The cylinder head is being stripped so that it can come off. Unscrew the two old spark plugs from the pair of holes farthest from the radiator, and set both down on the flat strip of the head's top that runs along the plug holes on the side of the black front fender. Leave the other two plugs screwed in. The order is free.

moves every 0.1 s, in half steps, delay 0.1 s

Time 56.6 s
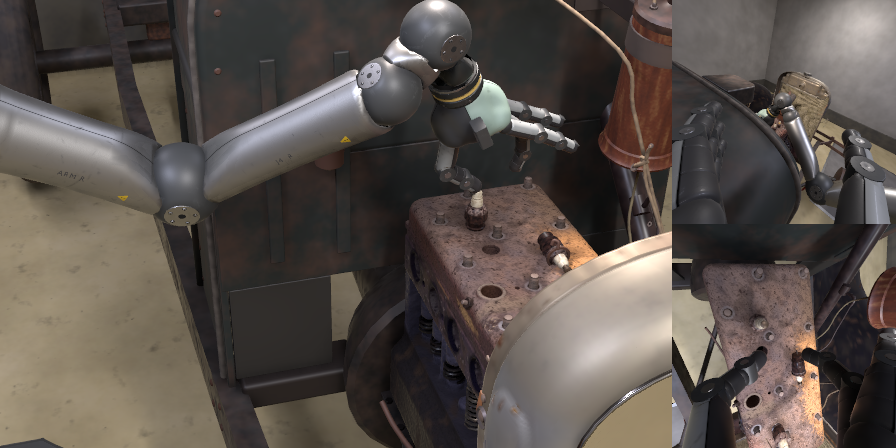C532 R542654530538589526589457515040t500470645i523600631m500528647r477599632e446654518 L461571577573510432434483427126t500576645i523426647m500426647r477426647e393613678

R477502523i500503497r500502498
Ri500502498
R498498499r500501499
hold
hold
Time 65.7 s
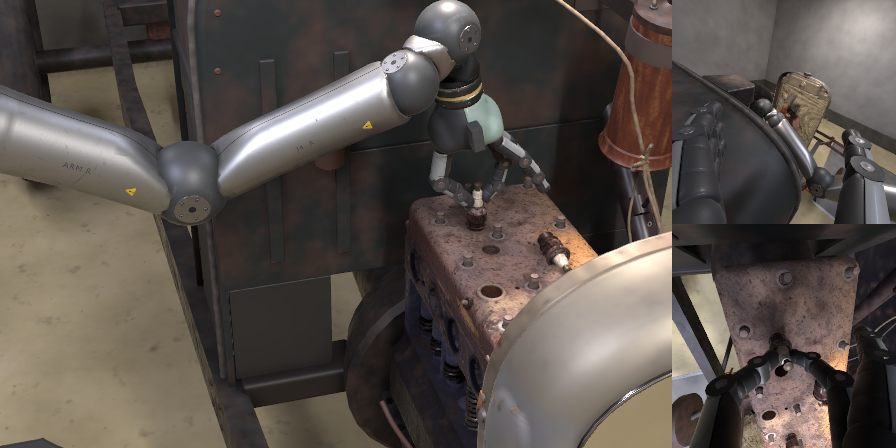C532 R542667535521598506592478532007t500486644i523580645m500511646r477581644e453648513 L461571577573510432434483427126t500576645i523426647m500426647r477426647e393613678

R496498499477396492500t500526486i500498501m500462474r500498501
R496498499477394493500
R496498499483418495500t500513494i500499500m500478489r500499500
R496498499492456498500t500499500i500501499m500499500r500501500
R494500498502510501500m500501500
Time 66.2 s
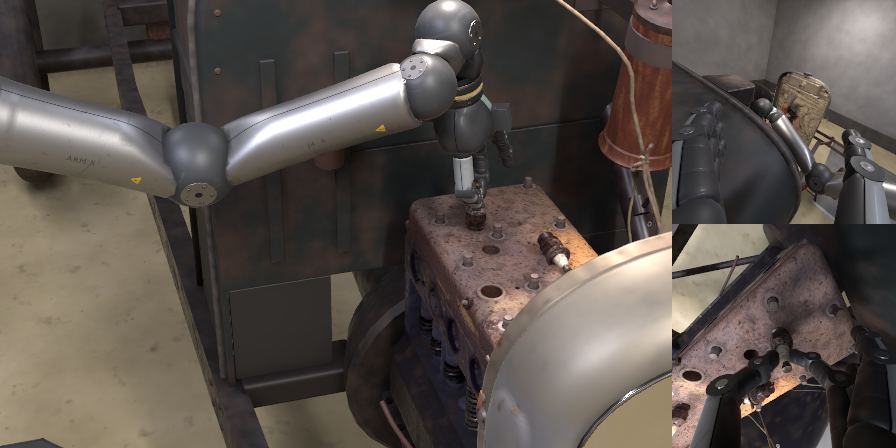C532 R543667535521597506527488596007t500487643i523578645m500512646r477578645e455643514 L461571578573510432434483427126t500576645i523426647m500426647r477426647e393613678

R494500498513564506500t500499500
R497500497521598508500t500499500i500501500
R499500498523608508500t500499500m500500499
R499500498523608507500t500497500m500502500
R499498498523606507500t500497500m500502500
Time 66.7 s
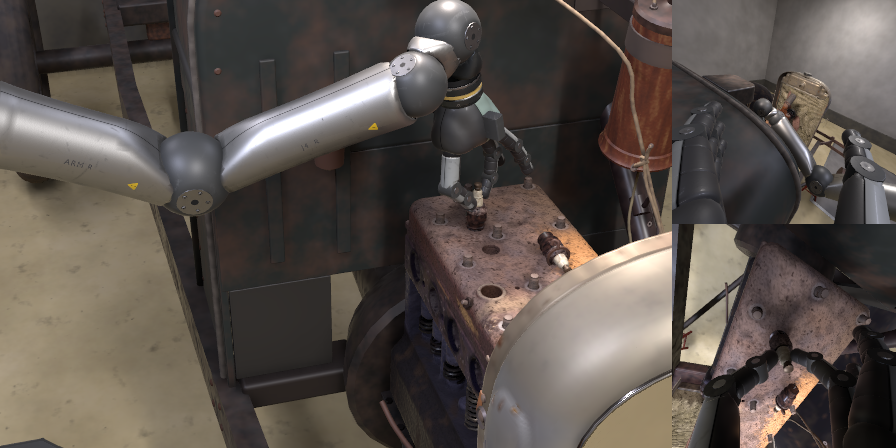C532 R542667535520598506574480564012t500484644i523580644m500514646r477579645e453646513 L461571578573510432434483427126t500576645i523426647m500426647r477426647e393613678

R499498498523606507500t500497500
R499498498523606507500i500503499r500503498
R499500498523606507500t500502501i500523485m500497500r500523484
R499498498523606507500m500496500
R498498499517582505500t500503501m500495500
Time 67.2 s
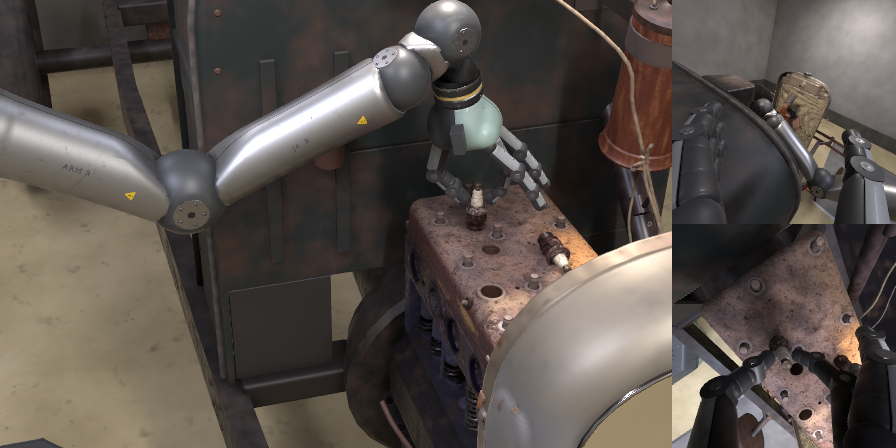C532 R542667535521598506593482467017t500481644i523586641m500516646r477585641e452650510 L461571577573510432434483427126t500576645i523426647m500426647r477426647e393613678

R499498498508538502500t500501500m500499500r500507495
R499498498t500508497i500501499m500488495r500501500
R499498498500500500500t500518491i500497503m500474485r500496503
R499498498494476498500t500527485i500493505m500463475r500494505
R496498499487434496500i500494505r500494505
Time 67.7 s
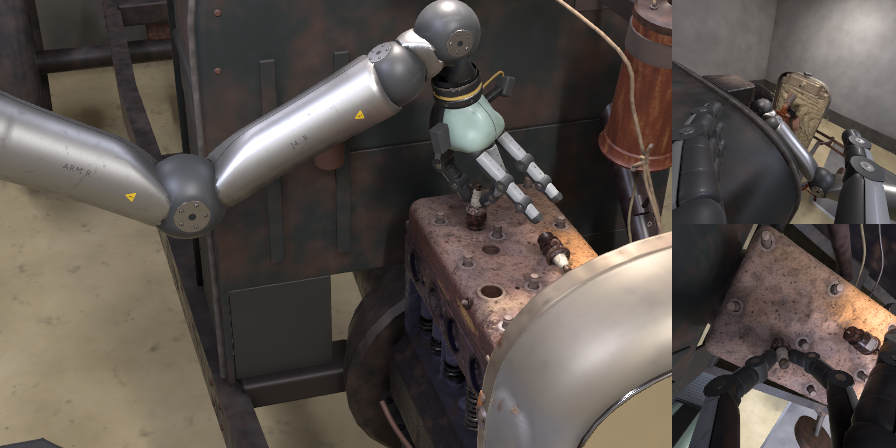C532 R543667535521598506574488434009t500484645i523601630m500511645r477601631e452651509 L461571577573510432434483427126t500576645i523426647m500426647r477426647e393613678

R496496499481404495500t500527486i500494505m500464476r500494505
R497496497477394492500i500493505r500494505
R497496497477394492500t500525487r500493505e507482512
R497496497477394492500i500494504m500463475r500493504
R499498498477394492500i500494504m500462474r500496503
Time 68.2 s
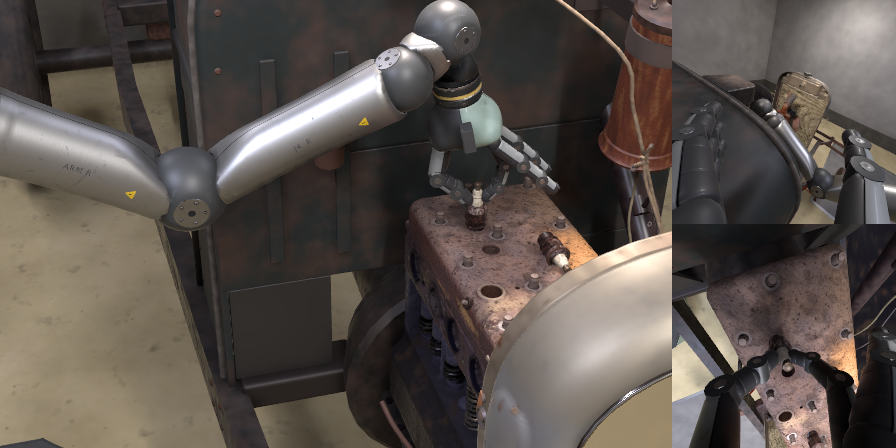C532 R542667535521598506597478512007t500486643i523590639m500511646r477592638e452649512 L461571578573510432434483427126t500576645i523426647m500426647r477426647e393613678

R499498498477394493500i500494504r500495503
R497498497477396493500
R497498497479396492500i500499500r500498501
R497498497483416493500t500513495m500479490r500502499
R497498497490456497500t500499500i500502499m500499500
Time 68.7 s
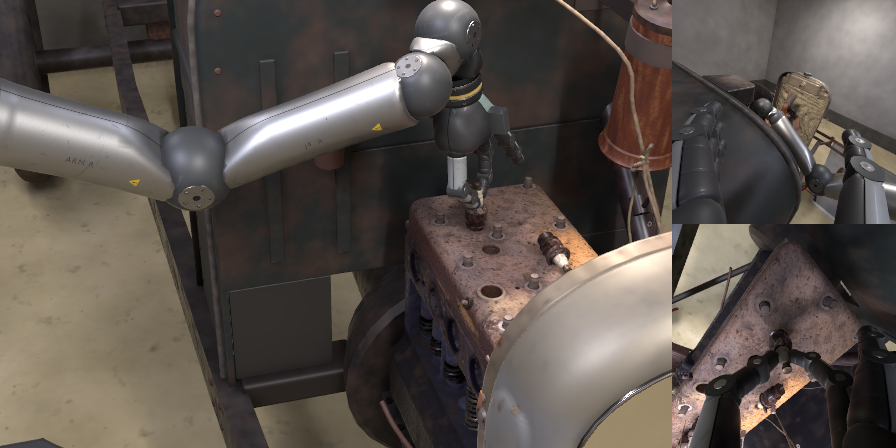C532 R543667535521598507532486594007t500486643i523584643m500511646r477585642e455643515 L461571578573510432434483427126t500576645i523426647m500426647r477426647e393613678

R497498497501510502500m500501500
R497500497513564506500t500499500
R499500498519598505500t500499500
R499500498521606506500m500499499
R499498498523606507500t500497500m500501499
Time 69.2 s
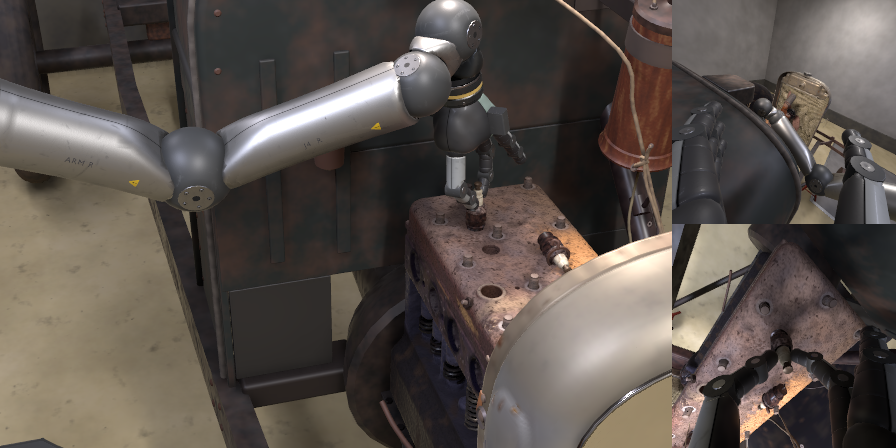C532 R542667535521598506560483578012t500484644i523586642m500514646r477588641e454645514 L461571577573510432434483427126t500576645i523426647m500426647r477426647e393613678

R499498498523606507500
R499498498523606507500
R499498498523606507500i500503498m500502500r500503498
R499498498523606507500t500501501i500517487m500499501r500515488
R499498498523606507500t500502501m500498501
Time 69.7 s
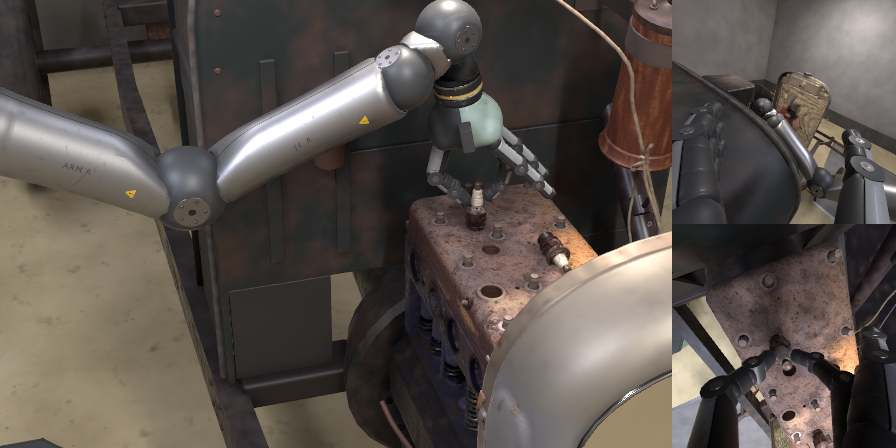C532 R543667535521598506595481477016t500481644i523588641m500515645r477589640e452650510 L461571577573510432434483427126t500576645i523426647m500426647r477426647e393613678

R497498497517582505500t500503501i500512490
R497498497508538502500t500499500m500496500
R499498498502508501500t500502499i500501499m500497499r500501499
Rt500512495i500497502m500484492r500497503
Rt500522490i500494505m500470483r500494505
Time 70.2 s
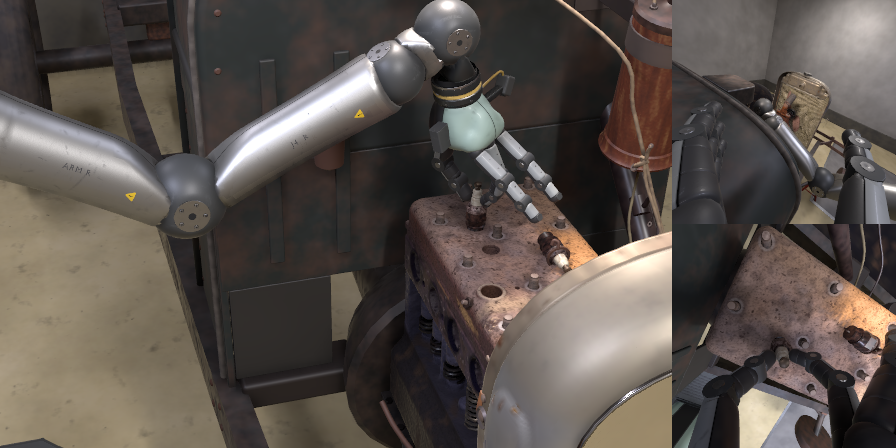C532 R542667535521598506574488434012t500482645i523602629m500512646r477602629e452651509 L461571577573510432434483427126t500576645i523426647m500426647r477426647e393613678

R498498499t500527486i500494505m500464476r500494505
R498498499498492499500i500494505r500494505
R498498499490456497500t500526486i500494505m500465477r500494505
R498498499483416493500i500493505r500493505
R498498499479398492500i500493504m500464476
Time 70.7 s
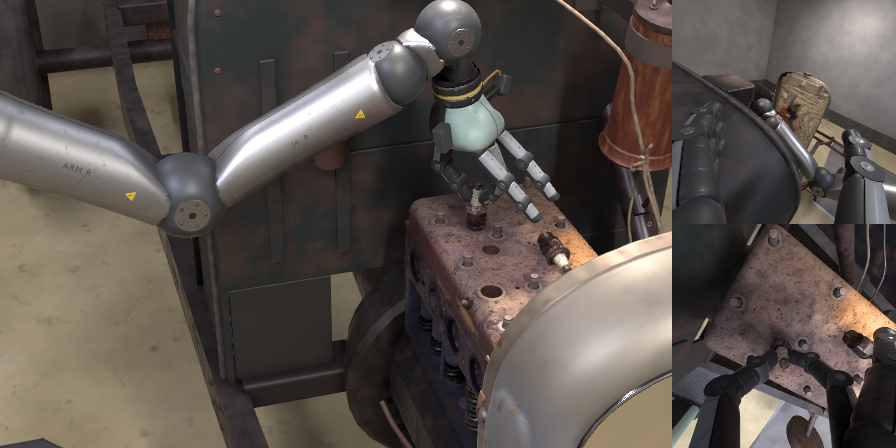C532 R542667535521598506587485453007t500485644i523593637m500510645r477594637e452650510 L461571577573510432434483427126t500576645i523426647m500426647r477426647e393613678

R498498499477396492500i500493504e506482514
R498498499477396492500i500493504r500495503
R498498499477396493500i500493504r500495503
R496498499477396493500
R496498499479396492500t500524487i500496502m500463475r500496502
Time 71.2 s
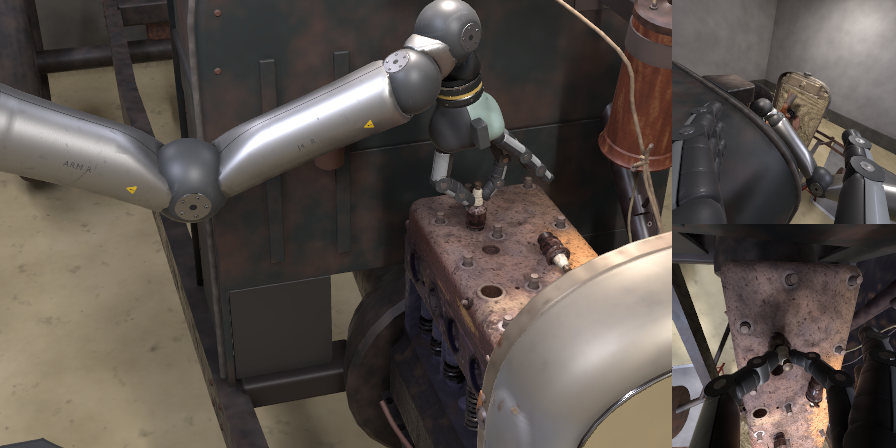C532 R543667535521598506584479551007t500486643i523583643m500511645r477586642e454646513 L461571577573510432434483427126t500576645i523426647m500426647r477426647e393613678

R496498499479396492500
R496498499479402494500t500518491m500470482
R494500498485436496500t500506498i500501500m500489496r500501499
R495500496496482499500t500499500m500500501r500502499
R495500496508540502500m500501500
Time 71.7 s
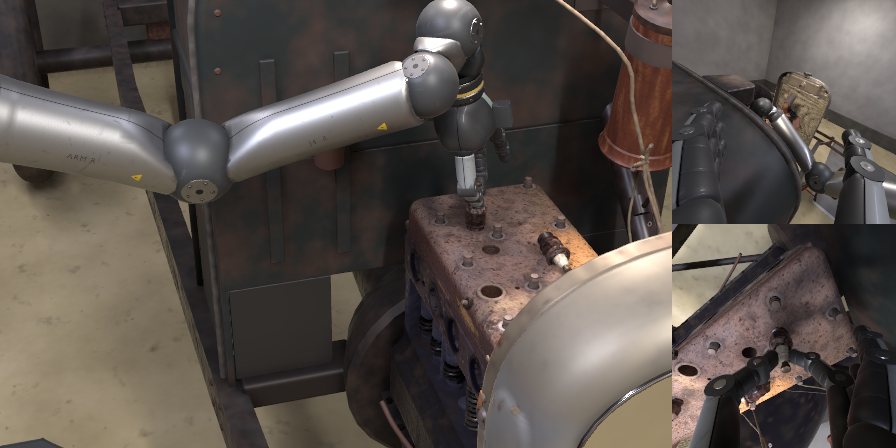C532 R543666535521598506523489597007t500486643i523580644m500511646r477583643e455642515 L461571578573510432434483427126t500576645i523426647m500426647r477426647e393613678

R497500497517584507500t500499500
R499500498523604508500t500499500m500500499
R499500498523610507500t500498500m500501499
R499500496523608507500
R499500498523608507500t500498499
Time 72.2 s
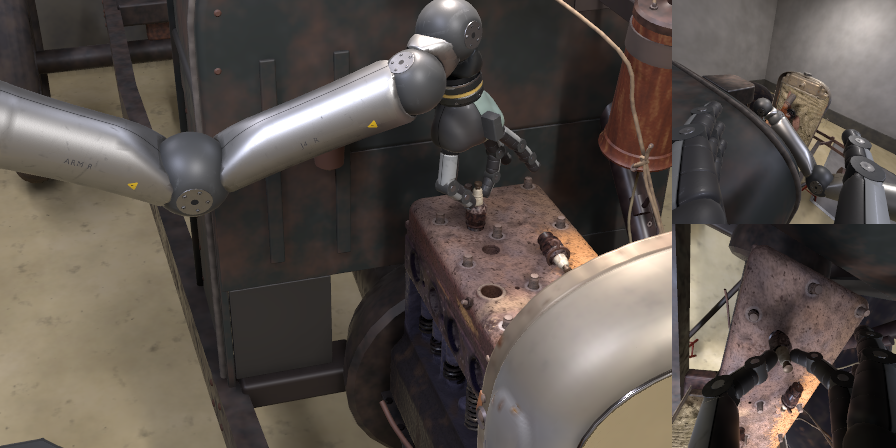C532 R542666535521598506585479547013t500483644i523581644m500514646r477585642e453648512 L461571577573510432434483427126t500576645i523426647m500426647r477426647e393613678

R499498498523606507500t500499500
R497498497523606508500t500499501i500521485m500501501r500518487
R497498497521606508500t500501502m500498501
R499498498519598505500
R499498498513560504500t500503501m500496501
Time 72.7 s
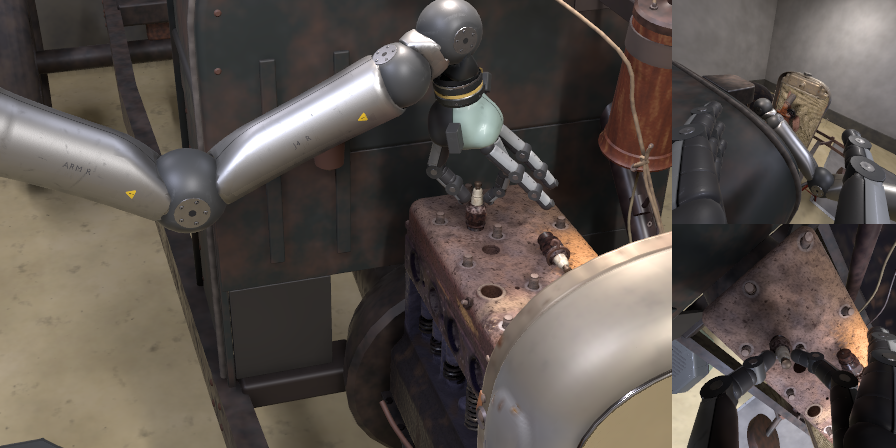C532 R542666535520598506585485449014t500482645i523598633m500514646r477600632e452650509 L461571577573510432434483427126t500576645i523426647m500426647r477426647e393613678

Rt500500501m500499500
R498498499500502500500t500510496i500499501m500485493r500499501
R498498499499492498500t500521490i500494505m500471483r500496503
R498498499491456495500t500528485m500462474r500493506
R498498499483416493500i500494505r500494505
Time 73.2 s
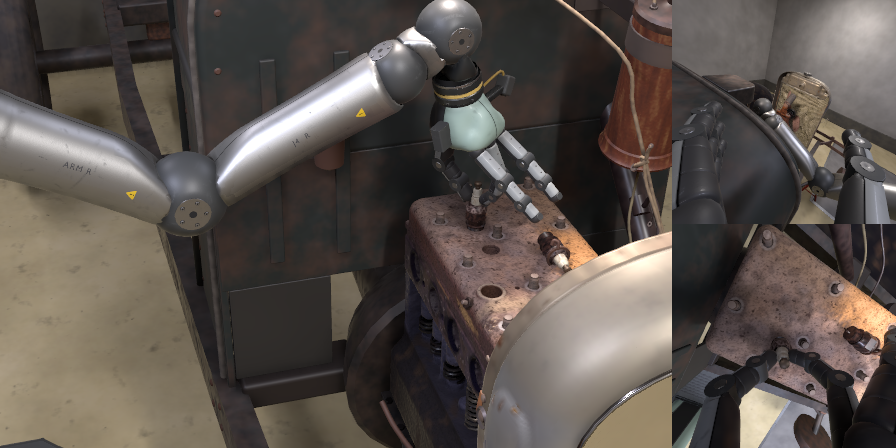C532 R542667535521598506579487440008t500484644i523599632m500511645r477600632e452650509 L461571577573510432434483427126t500576645i523426647m500426647r477426647e393613678

R498496499479398494500t500527485i500494505m500463475r500494505
R498496499477394493500t500526486i500493505m500462475r500494505
R498496499477394492500i500493505r500494504e509480513
R498496499479396492500i500494504m500462474
R496498499479394492500i500494503r500496502
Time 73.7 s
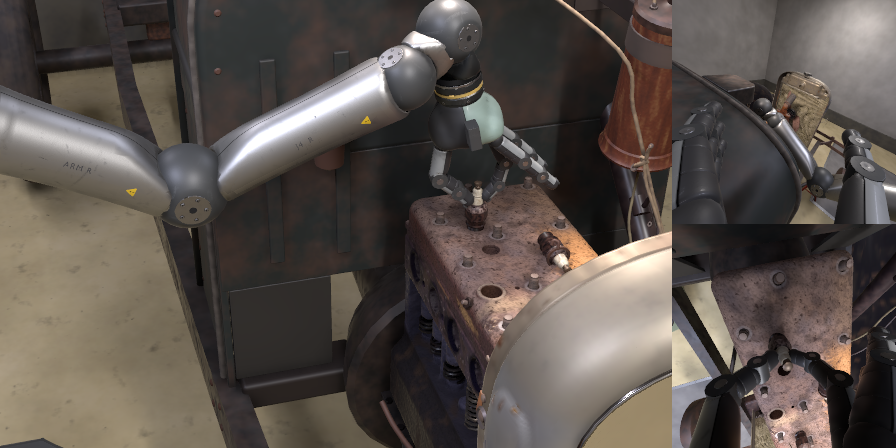C532 R543666535521598506592478533007t500486644i523590639m500511646r477590639e453647513 L461571577573510432434483427126t500576645i523426647m500426647r477426647e393613678

R496498499479396492500i500496502r500495503
R496498499477396493500i500497502r500495503
R496498499479400494500t500519491i500497501m500469482
R494498498487436496500t500507497i500499500m500488495r500501499
R494498498496480499500t500499500i500501499m500500501r500503498
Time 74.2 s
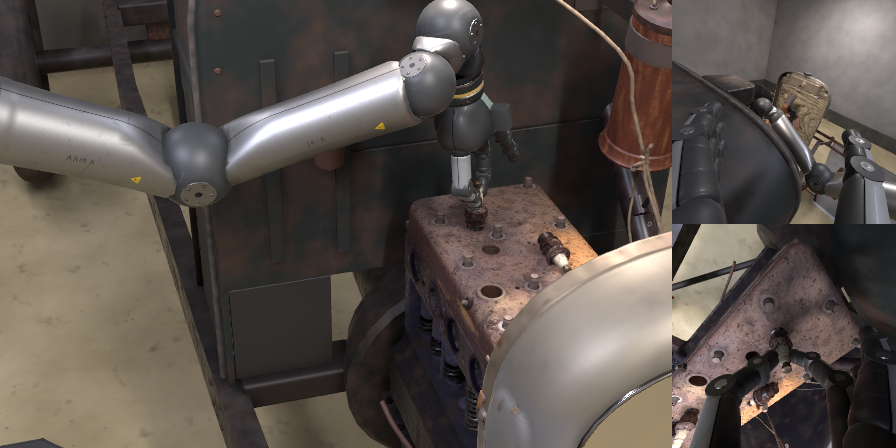C532 R543666535521598507525488596007t500486644i523583643m500511646r477584642e455642515 L461571578573510432434483427126t500576645i523426647m500426647r477426647e393613678

R495500496507538504500m500501500
R497500497517586507500t500499500
R497500497521606508500t500499500m500500499
R499500498523610508500t500497500m500502499
R499500498523610507500t500497500
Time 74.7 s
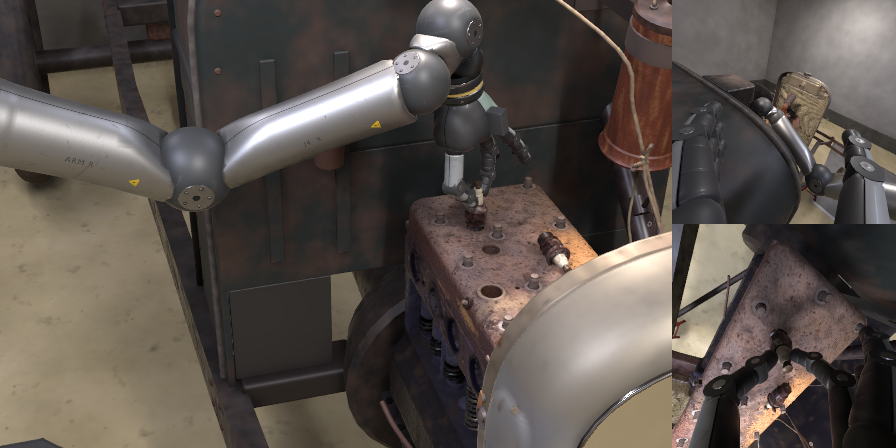C532 R542666535520598506573481565013t500484644i523585642m500514646r477587641e453646513 L461571577573510432434483427126t500576645i523426647m500426647r477426647e393613678

R499500496521608506500t500497500
R499498498521606506500i500505497m500502500r500504498
R499496498523606507500t500500501i500518487m500500501r500515489
R497498497523606507500t500503501m500497501r500514489
R496500499521598508500
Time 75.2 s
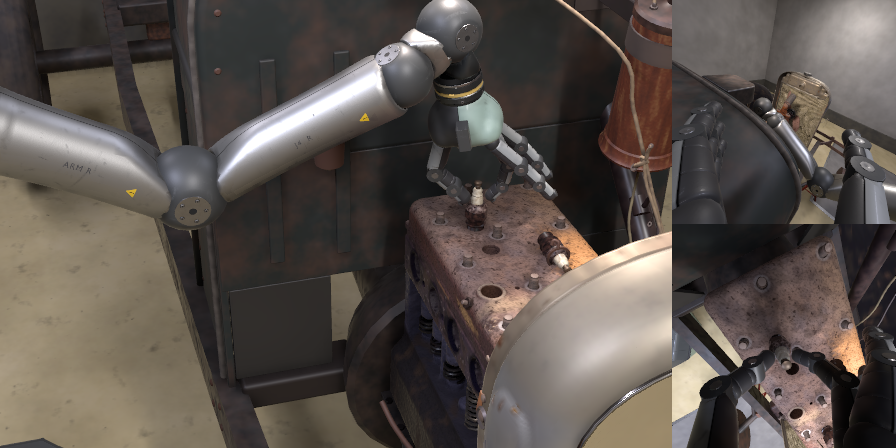C532 R542666535520598506593483467018t500481645i523595635m500516646r477596635e452650510 L461571577573510432434483427126t500576645i523426647m500426647r477426647e393613678

R498498499512562503500t500505500m500495500
R499498498504522501500t500505500m500496500
R499498498t500506498i500500501m500491497r500503498
Rt500516492i500495504m500476487r500500499
Rt500525486i500494505m500464476r500496503
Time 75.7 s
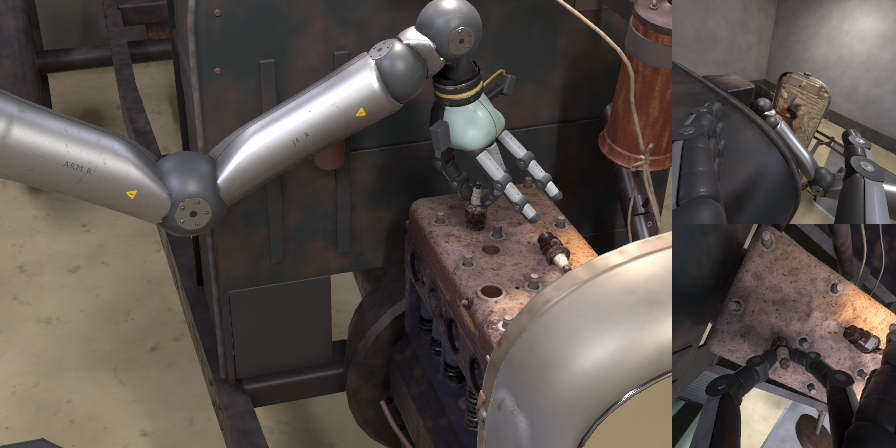C532 R542666535520598506574489434010t500484645i523603629m500512647r477600631e453650509 L461571578573510432434483427126t500576645i523426647m500426647r477426647e393613678

Rt500524487i500491507m500466478r500494505
R499496498495476496500t500525486i500495504m500464476r500494505
R499496498487434494500t500526485i500497502m500463475r500494505
R499496498481404495500i500499501r500493505
R499496498477394493500r500493504
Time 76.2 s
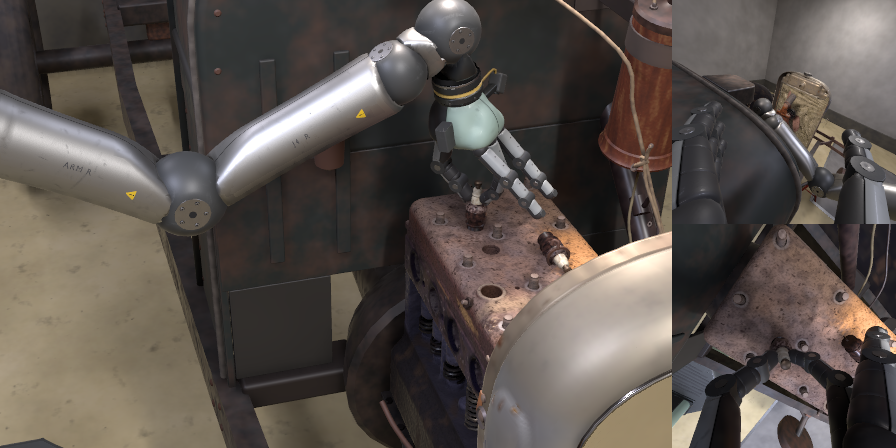C532 R542666535521598506587485453008t500485644i523590639m500511646r477594636e452650510 L461571578573510432434483427126t500576645i523426647m500426647r477426647e393613678

R499496498477392492500i500498501m500462474r500496502e506482514
R499496498479392492500t500525486i500499501r500496502
R499496498479394492500i500499501r500494503
R498496499477394492500i500498501r500493504
R496496499477394492500i500499500r500494503
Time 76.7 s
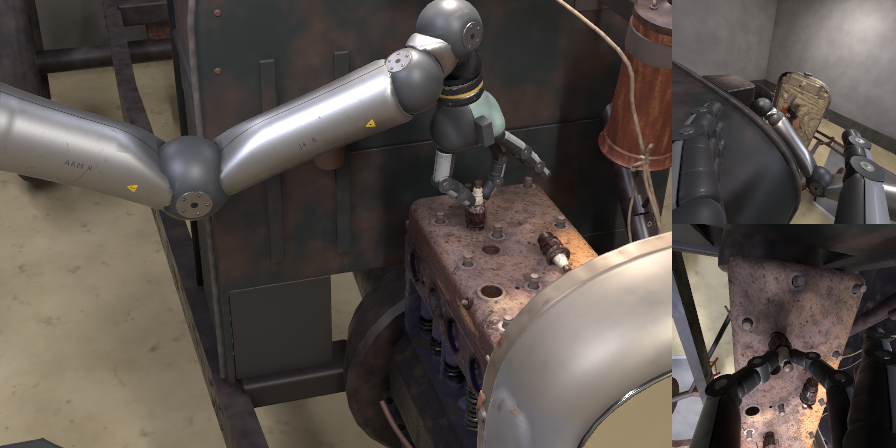C532 R543666535521598506578480559007t500486644i523589640m500511646r477584642e454646514 L461571577573510432434483427126t500576645i523426647m500426647r477426647e393613678

R497496497479394494500
R497496497483416495500t500513494m500478489r500499500
R497498497490456497500t500499500m500499500r500503499
R497498497502510501500i500505497m500501500
R497500497513564504500t500499500r500502499
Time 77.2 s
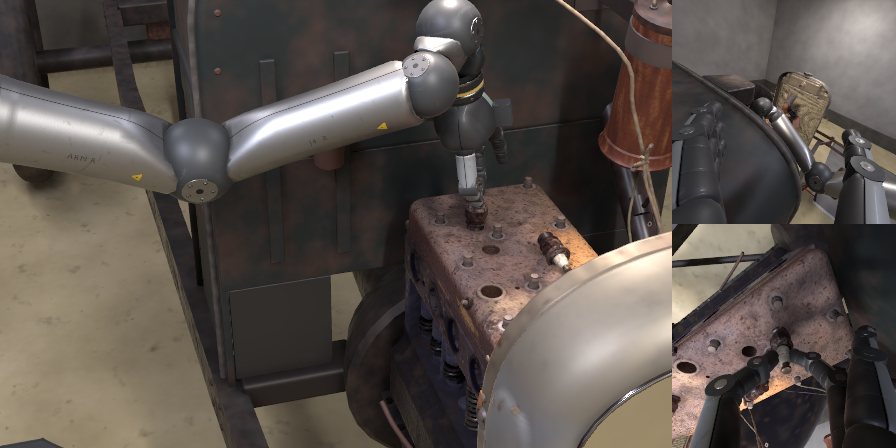C532 R543666535520598506522489597010t500485644i523583644m500513647r477582644e455642515 L461571578573510432434483427126t500576645i523426647m500426647r477426647e393613678

R497500497519596507500t500499500
R499500498521608508500m500500499
R499500498521608506500t500496500i500501499m500502499
R499498498521606506500
R498498499523606507500
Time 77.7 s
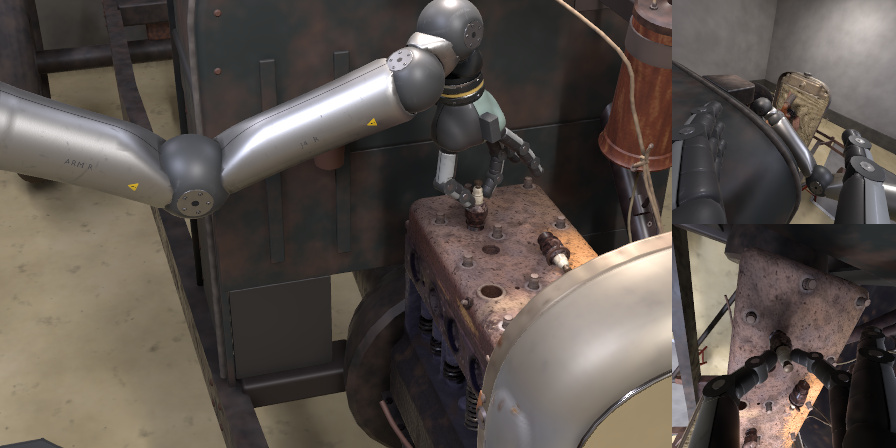C532 R543666535520598505586480547014t500483644i523587641m500515646r477582643e453647513 L461571578573510432434483427126t500576645i523426647m500426647r477426647e393613678

R498498499523606507500i500506496m500502500r500510494
R499500498521604506500t500502501i500519486m500498501r500520486
R499500498521606506500t500503501m500497501
R497498497517582505500m500496501
R497498497508538502500t500499500m500495500
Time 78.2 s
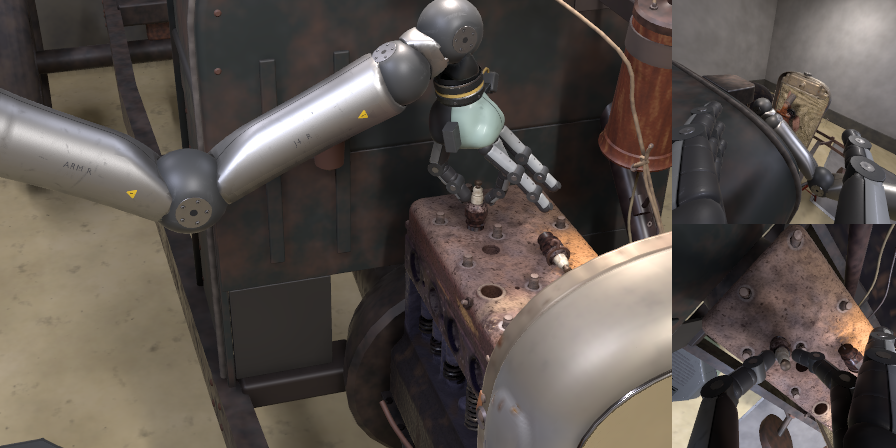C532 R542666535520598506580487442015t500482645i523599632m500515647r477600631e453650509 L461571577573510432434483427126t500576645i523426647m500426647r477426647e393613678

R499498498t500506498i500501499m500490496r500501500
Rt500516493i500497502m500476487r500495504
R498498499495476496500t500526486i500494505m500465476r500494505
R498496499487434494500t500527485i500494505m500464475r500492507
R498496499481404495500t500527486i500494505m500463476r500495504
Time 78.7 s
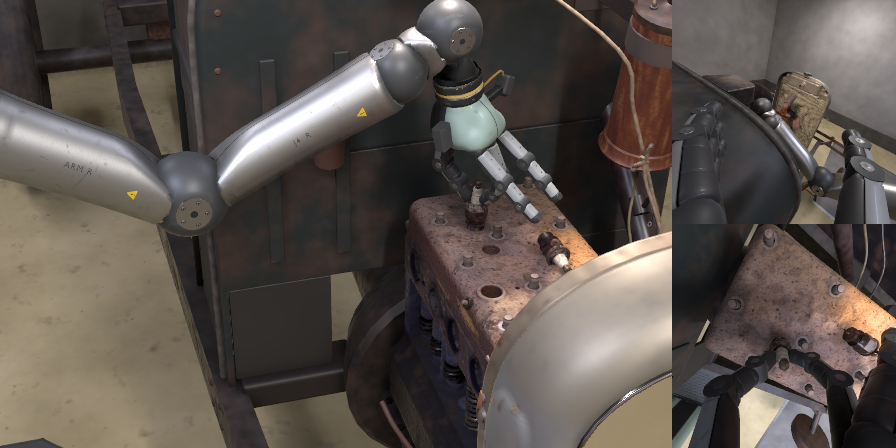C532 R542667535521598505583485446008t500484644i523598633m500511645r477595636e452650510 L461571577573510432434483427126t500576645i523426647m500426647r477426647e393613678

R498496499479396494500i500494505m500463475r500496502
R496496499479394492500i500493505r500497502e506482514
R496496499479396492500i500494504r500497502
R496496499477394492500t500525487i500497502m500462474r500494503
R496496499477396493500i500497502r500496503
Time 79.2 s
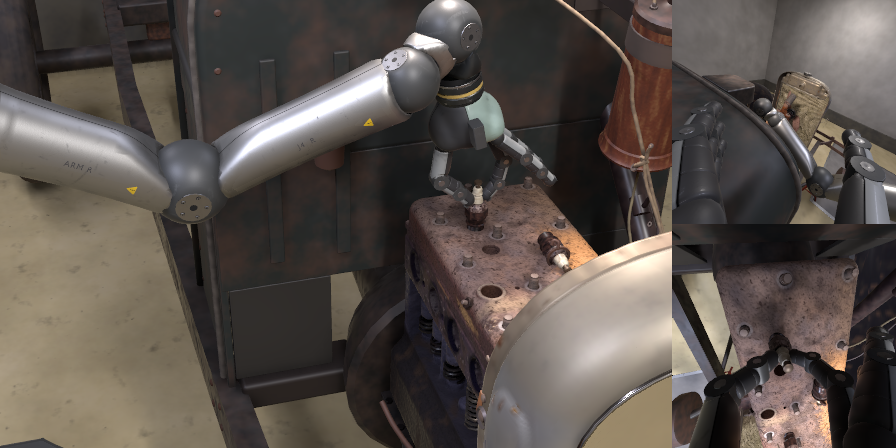C532 R543666535521598506588479542008t500486643i523589640m500511646r477589640e453647513 L461571577573510432434483427126t500576645i523426647m500426647r477426647e393613678

R497496497477396493500i500497502r500496502
R497496497479394494500
R497496497483416495500t500513494i500499500m500478489
R495496496490458497500t500501500i500502499m500499500r500502499
R495496496502510501500t500499500m500501500
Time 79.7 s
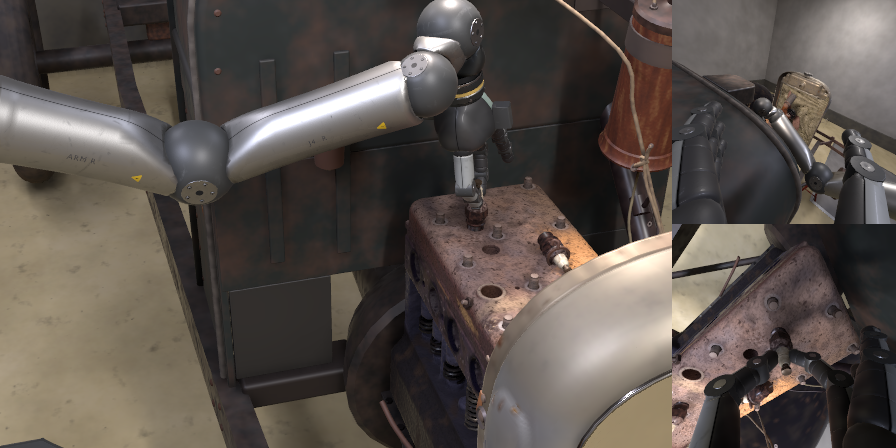C532 R543666535521598506522490597009t500485644i523586642m500512646r477584643e455642515 L461571578573510432434483427126t500576645i523426647m500426647r477426647e393613678

R497498497513566504500
R497500497519598505500t500499499m500499499
R499500498521608506500m500499499
R499500498523608507500t500497500m500501500
R499498496523608507500t500497500m500501499
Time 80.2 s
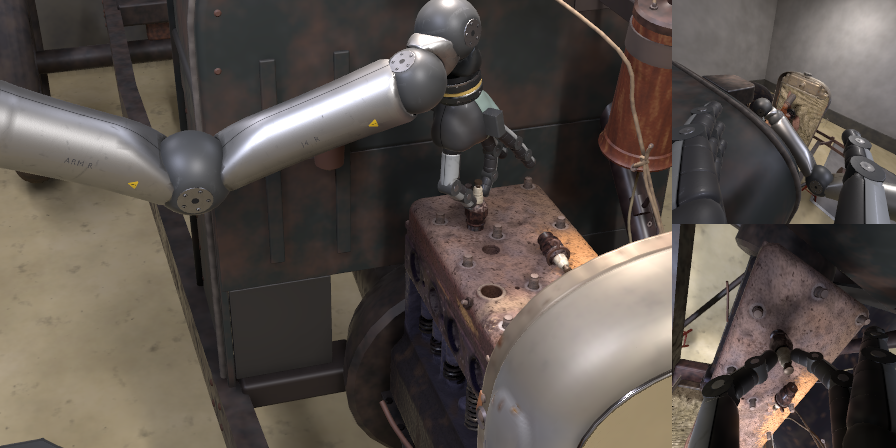C532 R542666535521598505574481565013t500484643i523589640m500515646r477586641e453646513 L461571577573510432434483427126t500576645i523426647m500426647r477426647e393613678

R499498498523606507500t500498500
R498498499521606506500t500501500i500501499m500501500r500501499
R499498498521608506500t500501502i500514489m500498501r500516488
R499498498521606506500t500502501m500497501
R499498498518582503500t500503501m500496500r500513490
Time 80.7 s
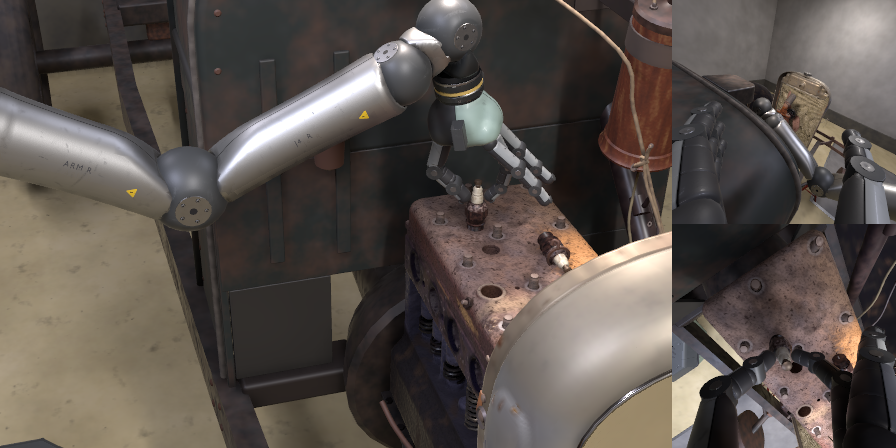C532 R542666535520598505589484458015t500482644i523594637m500515646r477594636e453650509 L461571577573510432434483427126t500576645i523426647m500426647r477426647e393613678

R499498498508540500500t500501500m500499500
Rt500510496i500500499m500485493r500500499
Rt500520490i500496503m500470483r500496503
Rt500527485i500494505m500462474r500494505
R498498499496474499500i500494505m500464476r500494505
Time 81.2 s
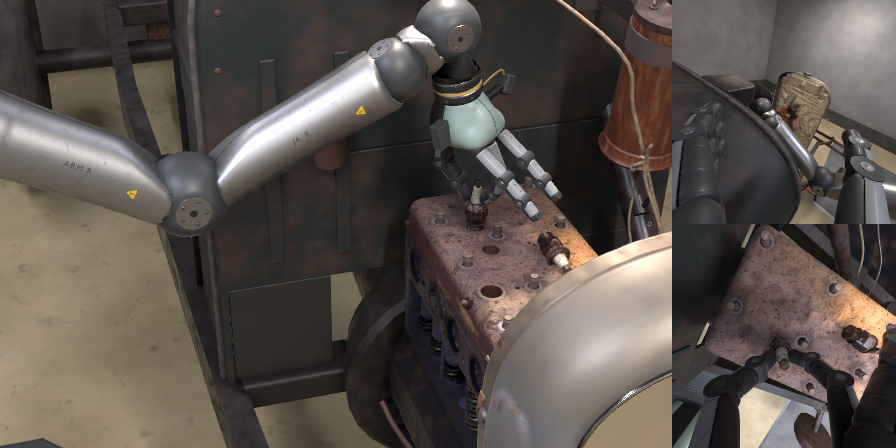C532 R542666535521598505574487434009t500484644i523600631m500511645r477600631e453650509 L461571577573510432434483427126t500576645i523426647m500426647r477426647e393613678

R498498499487432496500t500527486i500494505m500464476r500494505
R498496499481404495500i500493505r500493505
R498496499479396494500i500493504r500493504
R496498499477394493500i500493504m500463475r500493504e506482514
R496498499477394493500t500525487i500493504r500493504
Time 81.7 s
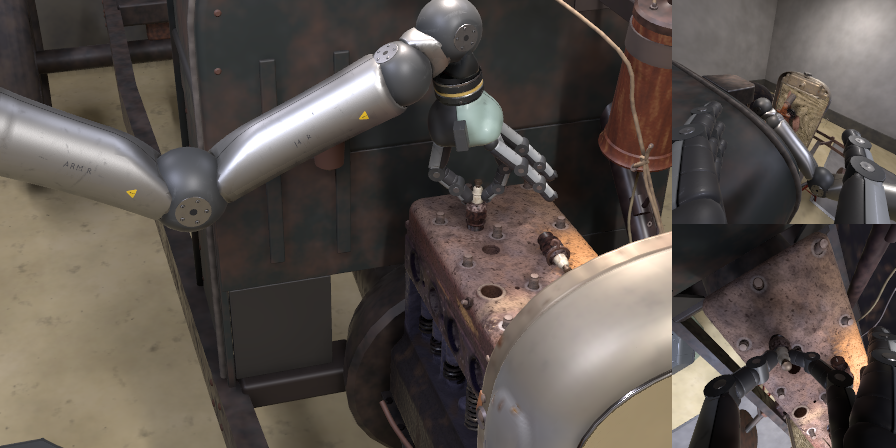C532 R543666535520598505598480492008t500485644i523590639m500511645r477590638e453649511 L461571577573510432434483427126t500576645i523426647m500426647r477426647e393613678

R496498499479394494500i500493504r500493504
R496498499479396494500i500493504m500462474r500493504
R496498499479394494500r500494503
R496498499477394493500
R494498498483416495500t500513494m500479489r500499500
